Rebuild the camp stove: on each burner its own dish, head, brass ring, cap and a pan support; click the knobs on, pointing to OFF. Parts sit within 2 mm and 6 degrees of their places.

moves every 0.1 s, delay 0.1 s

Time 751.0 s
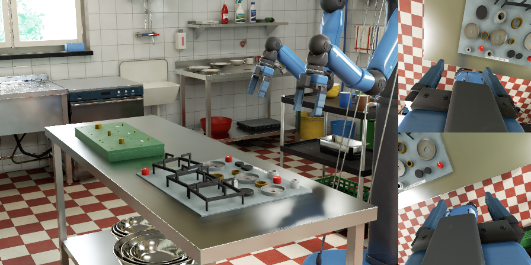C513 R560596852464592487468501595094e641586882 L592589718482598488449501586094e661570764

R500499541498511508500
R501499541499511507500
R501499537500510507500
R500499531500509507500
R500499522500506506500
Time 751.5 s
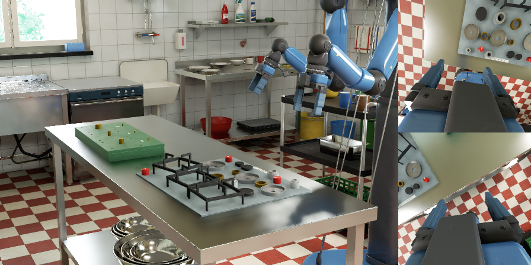C513 R560595874447585494489500599094e660585886 L592589718482598488449501586094e661571764

R500500513500504504500
R499500506500502502500
hold
R500500500
hold
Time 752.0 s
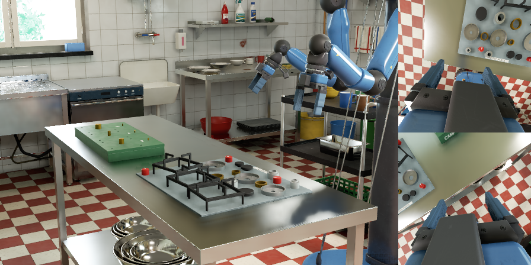C513 R560595878444583495492500600094e663585886 L592589718482598488449501586094e661571764

hold
R501501500 L500501500
R500505500e500505500 L500504500e500505500
R500510500e500511500 L500510500e500511500
R500514500e499516500 L500515500e500516500
R500518500e500519500 L500518500e501519500
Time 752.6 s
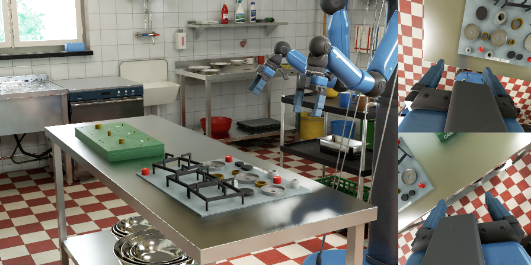C513 R560598878444583496492500600094e663589886 L592592718481597488449501586094e661575764

R500522500e502520500 L500522500e501522501
R500526500e504520500 L500526500e502523502
R500524500e502520500 L500524500e502522501
R500520500e500520500 L500520500e501521500
R500519500e500520500 L500519500e500520500
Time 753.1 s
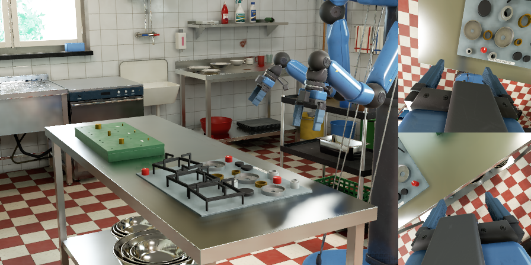C513 R560610878444583496492500600094e664598886 L592604718482598488449501586094e662584764

R500520500e500520500 L500520500e501521500
R500519500e500521500 L500519500e500521500
R500519500e500521500 L500519500e500521500
R500520500e500520500 L500520500e501521501
R500520500e500520500 L500520500e501521501
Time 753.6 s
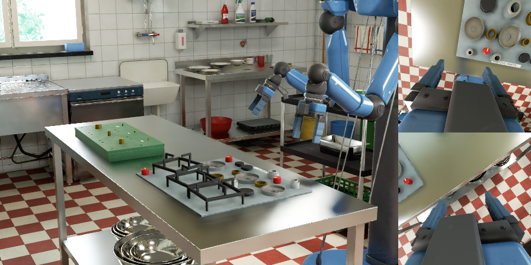C513 R560621878444583496492500600094e664609886 L592615718481597488449501586094e662595764

R501520500e501520500 L501520500e501521501
R501519500e500520500 L500519500e500521500
R500520500e500521500 L500520500e500521500
R500520500e500521500 L500520500e501521500
R500520500e500520500 L500520500e501521501
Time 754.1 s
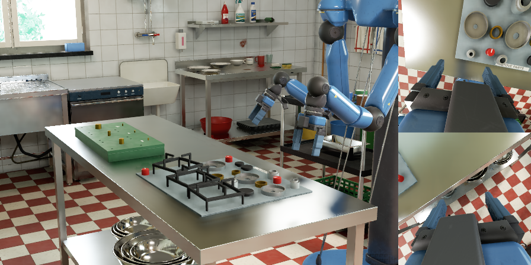C513 R560633878444583496492500600094e664623886 L592627718481597488449501586094e662609764

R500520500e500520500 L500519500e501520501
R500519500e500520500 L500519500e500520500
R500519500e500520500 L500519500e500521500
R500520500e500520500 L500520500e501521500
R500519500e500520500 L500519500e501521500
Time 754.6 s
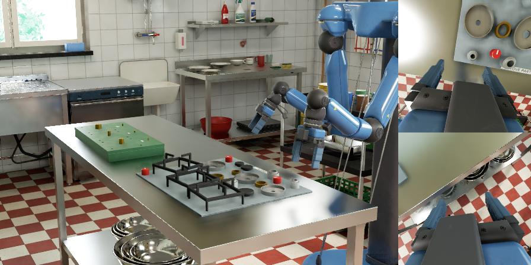C513 R560643878444583496492500600094e664631886 L592637718481597488449501586094e662617764

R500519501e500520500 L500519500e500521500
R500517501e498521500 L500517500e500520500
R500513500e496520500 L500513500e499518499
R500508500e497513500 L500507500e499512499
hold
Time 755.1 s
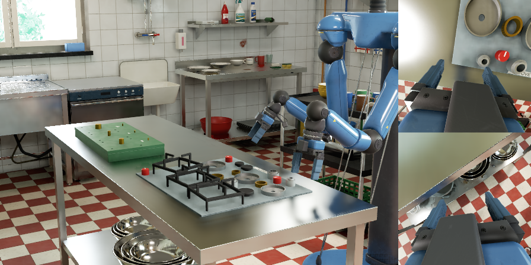C513 R560653878444583496492500600094e663643886 L592647718481597488449501586094e661628764

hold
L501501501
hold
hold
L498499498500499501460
